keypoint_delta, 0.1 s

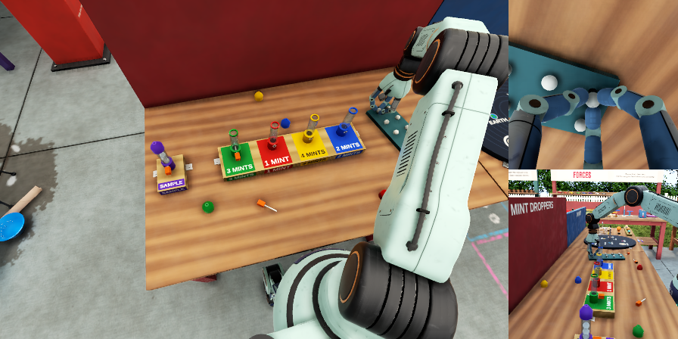R 473 644 601, 0 100 -1, -22 1 97, 12, tips 0 -15 146, 12 7 145, -11 6 145. Base. Head -14 62. Camera 685, 0 88 47, 100 0 0

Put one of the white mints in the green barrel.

R482460494498500511503500488t500507497i490494495m510495495 B500500500 E501500
